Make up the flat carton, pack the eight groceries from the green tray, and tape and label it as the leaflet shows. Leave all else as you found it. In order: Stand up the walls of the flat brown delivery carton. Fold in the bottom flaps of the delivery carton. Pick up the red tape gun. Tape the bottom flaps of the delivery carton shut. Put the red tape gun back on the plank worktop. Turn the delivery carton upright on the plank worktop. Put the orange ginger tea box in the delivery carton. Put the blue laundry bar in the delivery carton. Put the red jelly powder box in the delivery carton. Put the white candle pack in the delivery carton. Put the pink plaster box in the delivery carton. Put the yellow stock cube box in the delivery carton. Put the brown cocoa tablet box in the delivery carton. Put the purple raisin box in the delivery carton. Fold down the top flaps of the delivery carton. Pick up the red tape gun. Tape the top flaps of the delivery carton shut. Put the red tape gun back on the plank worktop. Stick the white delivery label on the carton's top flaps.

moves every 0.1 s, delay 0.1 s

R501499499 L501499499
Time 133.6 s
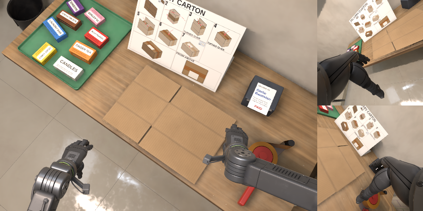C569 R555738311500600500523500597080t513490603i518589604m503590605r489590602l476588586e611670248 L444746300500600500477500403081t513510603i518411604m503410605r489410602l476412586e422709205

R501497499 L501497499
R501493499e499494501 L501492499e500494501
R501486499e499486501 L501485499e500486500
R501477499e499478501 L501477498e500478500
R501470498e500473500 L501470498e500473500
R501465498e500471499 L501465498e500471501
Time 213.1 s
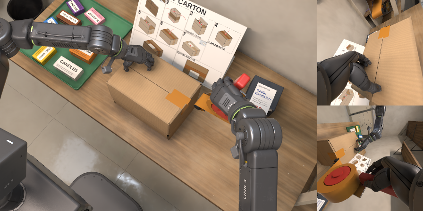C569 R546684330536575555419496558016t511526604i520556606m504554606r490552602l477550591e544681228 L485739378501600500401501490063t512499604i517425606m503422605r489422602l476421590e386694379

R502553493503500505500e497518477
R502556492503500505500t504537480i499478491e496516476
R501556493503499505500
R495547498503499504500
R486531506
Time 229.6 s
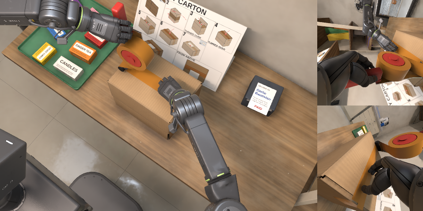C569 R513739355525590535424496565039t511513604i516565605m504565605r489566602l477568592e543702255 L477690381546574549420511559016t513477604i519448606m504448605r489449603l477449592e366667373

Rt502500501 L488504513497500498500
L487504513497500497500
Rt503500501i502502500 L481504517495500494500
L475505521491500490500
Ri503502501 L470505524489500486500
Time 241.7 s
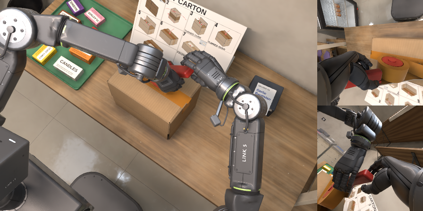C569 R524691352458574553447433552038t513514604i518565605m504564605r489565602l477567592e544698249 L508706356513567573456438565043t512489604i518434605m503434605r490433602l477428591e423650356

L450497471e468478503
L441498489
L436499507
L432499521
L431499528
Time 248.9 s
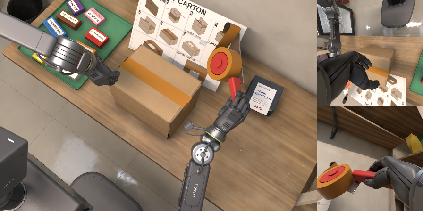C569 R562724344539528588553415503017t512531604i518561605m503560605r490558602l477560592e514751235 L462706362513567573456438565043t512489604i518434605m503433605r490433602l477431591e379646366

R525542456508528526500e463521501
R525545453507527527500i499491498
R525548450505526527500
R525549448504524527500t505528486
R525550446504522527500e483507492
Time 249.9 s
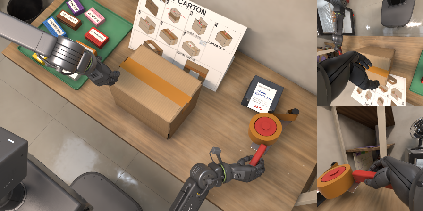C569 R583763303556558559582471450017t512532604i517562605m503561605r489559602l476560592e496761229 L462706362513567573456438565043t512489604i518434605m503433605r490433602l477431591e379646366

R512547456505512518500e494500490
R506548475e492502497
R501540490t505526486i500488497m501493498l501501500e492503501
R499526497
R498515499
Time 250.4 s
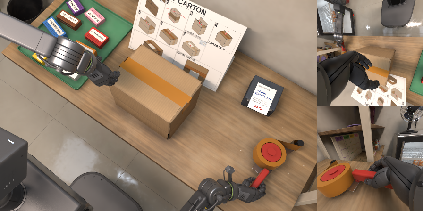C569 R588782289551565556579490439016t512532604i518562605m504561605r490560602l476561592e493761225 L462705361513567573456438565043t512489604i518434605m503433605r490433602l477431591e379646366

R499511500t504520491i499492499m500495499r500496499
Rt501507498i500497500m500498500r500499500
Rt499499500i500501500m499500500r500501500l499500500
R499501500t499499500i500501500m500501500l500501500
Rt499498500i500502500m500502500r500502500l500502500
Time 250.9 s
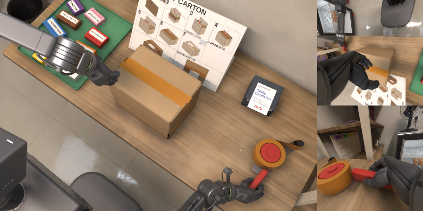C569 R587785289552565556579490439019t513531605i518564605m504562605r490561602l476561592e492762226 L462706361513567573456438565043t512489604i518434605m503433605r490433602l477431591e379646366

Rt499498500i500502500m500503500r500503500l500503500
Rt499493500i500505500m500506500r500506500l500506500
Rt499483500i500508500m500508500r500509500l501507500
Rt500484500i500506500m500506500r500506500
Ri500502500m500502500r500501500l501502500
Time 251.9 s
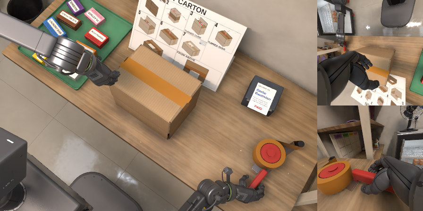C569 R587785289551565556579490439042t513512605i518568605m504567605r490568602l477569592e492762226 L462706361513567573456438565043t512489604i518434605m503433605r490433602l477431591e379646366

R499459500e510495495
R499456500
R499467500
hold
hold
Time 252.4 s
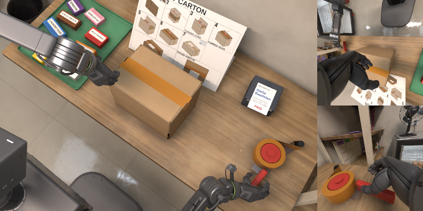C569 R587771289551565556579490439042t513512605i518567605m504567605r490568602l477569592e495760225 L462705361513567573456438565043t512489604i518434605m503433605r490433602l477431591e379646366

R499497499
hold
hold
L498500499
Re503503500 L499504499e500505500
R500498499e504508500 L499509499e501510500
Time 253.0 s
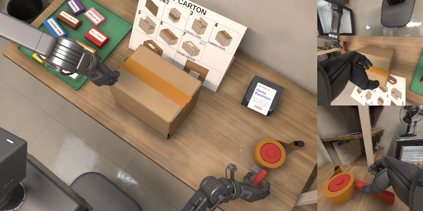C569 R587770289551565556579490439042t513512605i518567605m504567605r490568602l477569592e496760224 L462706361513567573456438565043t512489604i518434605m503433605r490433602l477431591e379646366

Re506513500 L499514499e501516500
Re507517501 L499518499e500520500
R499499500e508520501 L499521500e500523500
Re509521502 L499524500e500525500
Re509521502 L499524500e500525500
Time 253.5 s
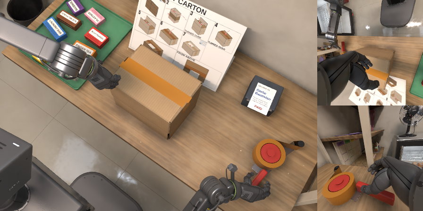C569 R587770289551565556579490439042t513512605i518567605m504567605r490568602l477569592e497765224 L462712361513567573456438565043t512489604i518434605m503433605r490433602l477431591e379652366

Re509520502 L499522499e501523500
Re508517502 L499519499e501520500
R499500499 L499514499e500516501
L499509499e500510501
hold
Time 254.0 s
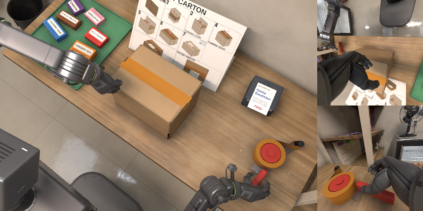C569 R587770289551565556579490439042t513512605i518567605m504567605r490568602l477569592e501772225 L462720361513567573456438565043t512489604i518434605m503433605r490433602l477431591e379660366

hold
hold
hold
B502500500
B511499503
B524497506
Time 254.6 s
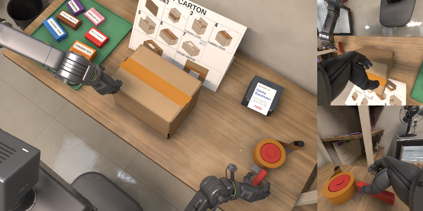C569 R587770289551565556579490439042t513512605i518567605m504567605r490568602l477569592e501773225 L462721362513567573456438565043t512489604i518434605m503433605r490433602l477431591e379662366

L501501503 B535495509
B539495510
B535495509
B524497505
hold
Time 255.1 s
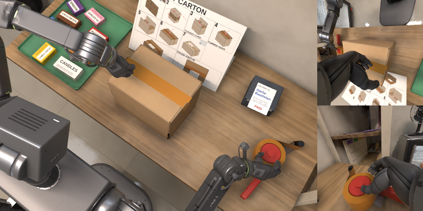C569 R600771308549566557581490442042t513512605i518567605m504567605r490568602l477569592e513773239 L472722377511568573455438564043t512489604i518434605m503433605r490433602l477431591e387662377

hold
hold
hold
hold
hold
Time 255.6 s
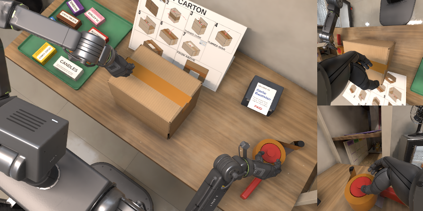C569 R599770308550565557581490442042t513512605i518567605m504567605r490568602l477569592e515773241 L471721376511567573454438564043t512489604i518434605m503433605r490433602l477431591e388662378

R499499500
hold
hold
hold
hold
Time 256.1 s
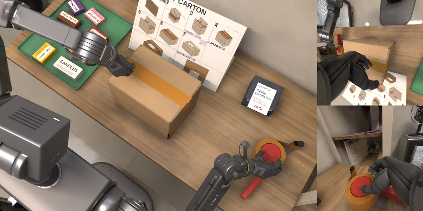C569 R599770308550565557581490442042t513512605i518567605m504567605r490568602l477569592e515773241 L471721376511567573454438564043t512489604i518434605m503433605r490433602l477431591e388662378

R498495511491492497500t500504500i500496500m500496500r500496500l500496500 L499502504499508499500t500495500i500505500m500504500r500505500l500506500
R496491521482484495500t500505500i500495500m500495500r500495500l500495500 L497504509498515498500
R494488528474477492500i500495500m500495500r500495500l500495500 L496505513497521497500i500505500m500505500r500505500l500506500
R492489529471475491500t500504500i500495500m500495500r500495500l500495500 L496506515497523496500t500496500i500505500m500504500r500505500l500506500
R492489527470474490500t500504500i500495500m500495500r500495500l500495500 L496506516498523495500t500496500i500505500m500504500r500505500l500506500
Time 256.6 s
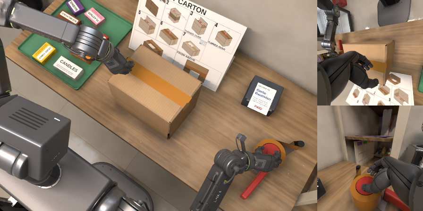C569 R598768315544573552588476459033t513517605i518562605m504562605r490563602l477564592e520771241 L472722379523568569464440571034t512484604i518439605m503438605r490438602l477437591e385666380

R491491525470474490500t500504500i500495500m500495500r500495500l500495500e532475493 L496507515499523494500i500505500m500504500r500505500l500505500
R491492522471473489500t500504500i500495500m500495500r500495500l500495500 L496507515500522493500t500497500i500505500m500504500r500505500l500505500
R490493521471473489500t500505500i500495500m500495500r500495500l500495500 L495507515500521493500t500497500i500505500m500504500r500505500l500505500
R489494519472472488500t500505500i500495500m500495500r500495500l500495500 L495507515501521492500t500497500i500505500m500504500r500505500l500505500
R488494518473472487500t500505500i500495500m500495500r500495500l500495500 L494507514501520492500t500496500i500506500m500504500r500505500l500505500
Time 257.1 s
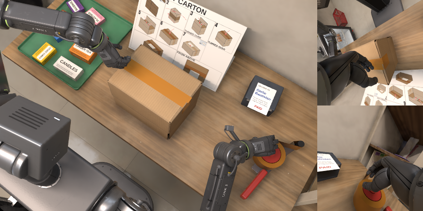C569 R595766324540585534589455505019t513522605i518555605m504554605r490555602l476556592e532761238 L471725385549566557483444581022t512479604i517446605m503444605r490446602l477445591e376676384

R487495517474471487500t500505500i500495500m500495500r500495500l500495500 L494508514502520492500t500496500i500506500m500504500r500505500l500504500
R486495516475470486500t500505500i500495500m500495500r500495500l500495500 L494508513502519491500t500496500i500506499m500504500r500505500l500504500
R485496515476469486500t500505500i500495500m500495500r500495500l500495500 L494508513502519491500t500496500i500506499m500504500r500506500l500504500
R485496514478469485500t500505500i500495500m500495500r500495500l501494500 L494508512502519490500t500496500i500505500m500505500r500506500l500504500
R483497513479469484500t500505500i500495500m500495500r500495500l501494500 L494509511502518490500t500496500m500505500r500505500l500505500
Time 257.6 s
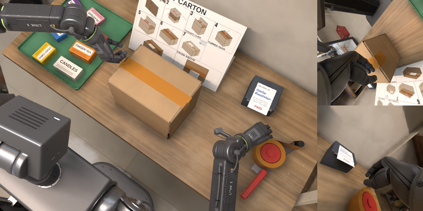C569 R590764330546587520568451555005t513530605i518547605m504547605r490548602l476549592e540751235 L470728390570558542498443582010t513474604i518455605m503450605r490454603l477452592e369686384

R483497512481468483500t500505500i500495500m500495500r500495500 L494509511503518490500t500496500i500503500m500505500
R481497511482468482500i500497500m500499500 L494510510503517489500t500496500m500505500
R481497510484467481500t500509497i499495498m500497499 L494510509503517489500t500496500m500505500
R479496509486467480500t502519492i499489495m500495497 L495510509503517488500t500496500
R479496508487467479500t503528485i498484492m500492495 L495511508503516488500t500496500
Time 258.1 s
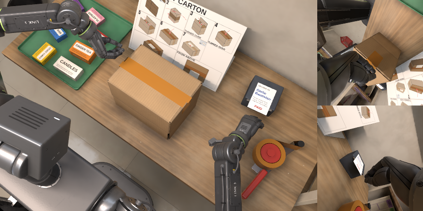C569 R584763335558579520525459588000t512535604i518543606m504542605r490542602l477544592e546741231 L469732394585546524510440579000t513469604i518458605m503457605r490458602l477456592e364694384

R478496507489467478500t503520491i498488495m500494497 L495511508504516487500t500495500
R478495507492468477500t502509497i498493498m500497499 L495513507504515486500t500497499i500502500
R478494507494468475500t501499500i500497499m500499500 L496513506504515486500t501488495i499507497m501503498
R478494506496468474500m500499500 L496514505504514485500t502486494i499509496m501504498
R478494506498469473500t501499499i501498499m501500500 L497514505505514485500t501496499i500503499m500501500
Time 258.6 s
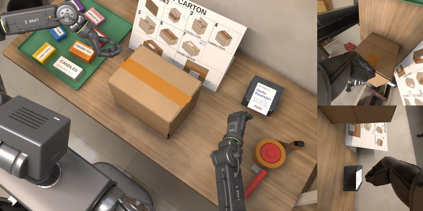C569 R576761339568562538474472592000t511537604i517543606m503541605r490542602l477543592e549732227 L467736397596529506515434574000t512465604i517459605m504459605r490458602l477456592e361701383

R478495505500469473500t501502499m501500500 L497515505506513484500
R478495505501470472500i500499500 L498515504506513484500t501497499i500501500
R477496505502470471500 L498516503506512483500
R477498504503471470500i501500500m499499500 L499517502507512483500e503513501
R477499504504472470500t500503499 L499518502507511482500i500502499
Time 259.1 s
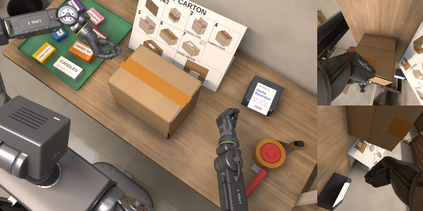C569 R568758343566536566432492573000t512536604i518542606m504541605r490542602l477543592e550726225 L467742398599507490513426566000t512466604i518458605m503459605r490458602l477456592e361707383

R478501504505472470500 L499518501508511482500
R479504504505473470500t500502499 L499519500508510481500i500502499
R479505504506473470500 L499519499509509481500
R480507503506474470500m501500499 L500520499509509480500
R481508503507474469500 L500520498510508480500
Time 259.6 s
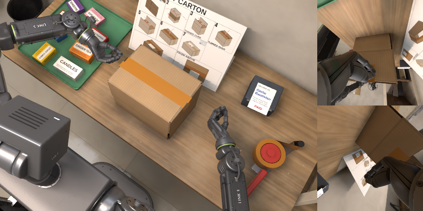C569 R559758346546507589412521543000t512536603i519542605m503541605r490542602l477543592e550727226 L467748398595484475502418557000t512465604i518458605m503459605r490458602l477456592e363713384

R481509503508474469500 L500521497511507479500
R482511504510475470500m500499500 L500521496511507478500
R483511503511475470500 L500520496512506478500
R483510503513475471500 L500520495512505477500t501496499i499503499
R483509503515475471500 L499520494512503477500
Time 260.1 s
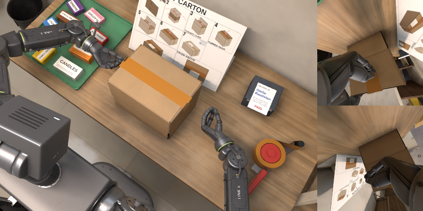C569 R551761348510483598418555518000t512536603i519542605m503541605r490542602l477543592e550732230 L467756397584463461482413545000t512465604i518458605m503459605r490458602l477456592e367723384

R483508503517476473500 L498520493513502476500
R484507502519476474500 L498520494512501477500
R484505501522477476500 L498515495509500483500
R484504499524477477500
R484502498526478479500
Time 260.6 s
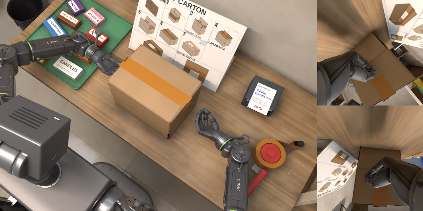C569 R543764349468463587439578511000t512536603i519542605m503541605r490542602l477543592e548740237 L466763395570446452457416533000t512465604i517458605m503459605r490458602l477456592e370733381

R484500496528478481500
R485499495530479483500 L499499499t501497499i500503499
R486499493530481486500
R489499494522487490500
R493499496513493495500
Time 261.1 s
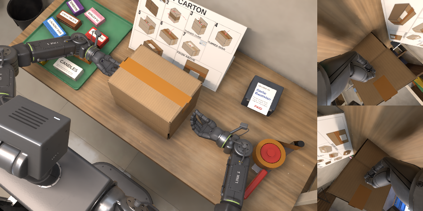C569 R536764346435447555454585527000t512536603i519542605m503541605r490542602l477543592e545748246 L466763395569446452456416532000t512465604i518458605m503459605r490458602l477456592e370734381

R497499498505497498500
Lt501496499
hold
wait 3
R501499499 L501499499
hold
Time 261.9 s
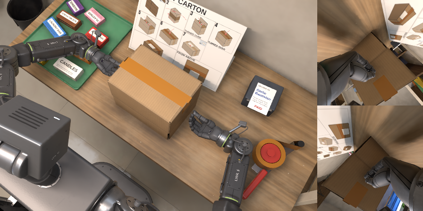C569 R535764345432446549456584531000t512536603i519542605m503541605r490542602l477543592e544750249 L466763395569446452456416532000t512465604i518458606m503459605r490458602l477456592e370734381

hold
hold
Lt501497499
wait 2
R493499501500501500500 L508499494501501499500e506499503
R487499502 L515499489501502499500
R485499504500502500500 L517499487t501496499
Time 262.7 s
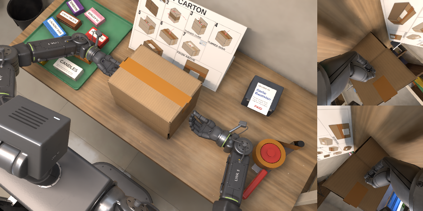C569 R535763346432446549456584531000t512536603i519542605m503541605r490542602l477543592e544750249 L467763394568445451456416532000t512465604i518458606m503459605r490458602l477456592e371734381

R487499505 L515499489500501500500
R489499505 L510500491
R490499505 L508499493
R492500504 L507500494t501497499
R492499504 L507498493
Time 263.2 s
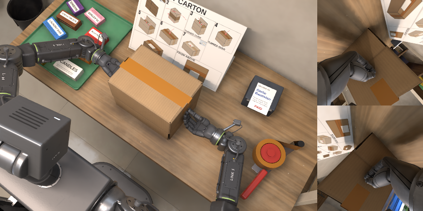C569 R530763348433446550456584532000t511535603i518539605m503540605r490542602l477543592e544751248 L472763391568445451456416532000t512466604i518460605m503460605r490458602l477456592e374735382

R492495504 L507495493
R492491503500499500500 L506490494499500501500t501495498i500498501
R493485502496499503500t501505498m500503501 L505485494495500503500i501497501
R493482501491499507500 L504481493490500506500
R493480500484500512500i501506502 L504480492483500511500
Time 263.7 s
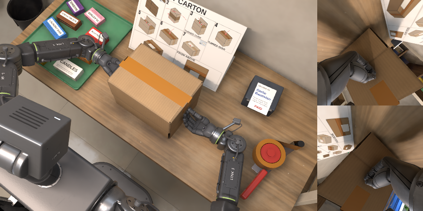C569 R530761348433446551455584530000t511532604i518536603m504537603r490541602l477543592e544750248 L473761390569446452458416534000t511469605i517463603m504464603r490460601l477456592e373734382

R492480499478500516500t500505498m499504502 L503480492478500515500t501494498
R492482499474500520500i502507502 L503481491473500519500i501496502
R492485498471499522500t500505498m499505502 L503484491471500521500
R492489498470499523500t500505498 L502488491469500522500m499494502e498485504
R492494498469499523500 L503493491469500522500i501495501e500487504
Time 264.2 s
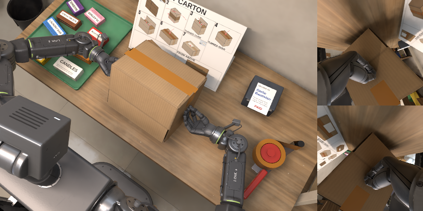C569 R530755348446451568436577504000t510532604i518536603m504536603r490541602l477543592e547745245 L473755389581451469477423560000t511470605i518464603m504465603r490461601l477456592e370729383

R492499498469500522500t500505498 L502498491468500522500e502490504
R493503498469500522500i502508503m499506503 L503503490468500522500t500494498i501494502
R493509498469500522500 L502508490468500522500t500495498i501495502
R493513498469499523500t500504499i503508503m499507503 L503513491469500522500
R492518498469499523500 L503518491469500522500
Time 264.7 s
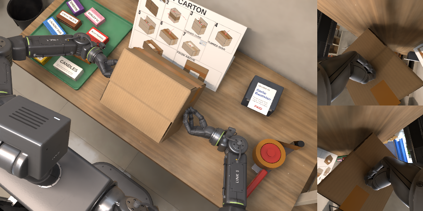C569 R529757346459469585416549477000t511532603i518536603m503536603r490541602l477543592e549741243 L472757388594469487496451587000t511469604i518463603m504465602r490461601l477456592e369725384

R493523499469499523500i503508503m498507503e501500508 L503522492469501522500
R493528499469500522500t500504498 L503527491468501522500m499494503
R493528499469500522500 L503527492469500522500
R493515499468500522500t500503498i503509502 L503515492469500522500e512500504
R493498499468499523500 L503498492469500522500e507492505
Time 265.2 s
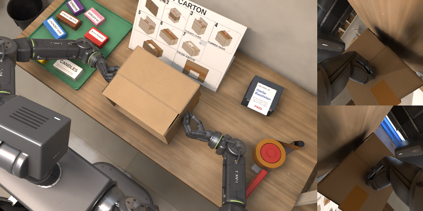C569 R529768345465495593407509465000t511532603i518536603m503537603r490541602l477543592e550741244 L472767386600495495505492600000t511469604i518463603m504465602r490461601l477456592e372727385

R494485499468499523500 L504485492469500522500i501494502e503485505
R494480500469499523500i503510503 L504479492469500522500t500496499
R494480500469499522500t499503499i503510503m498508503 L504480493469500522500
R494483501469500522500i503510503 L504483493468501522500
R494487501469500522500 L504487494468501522500
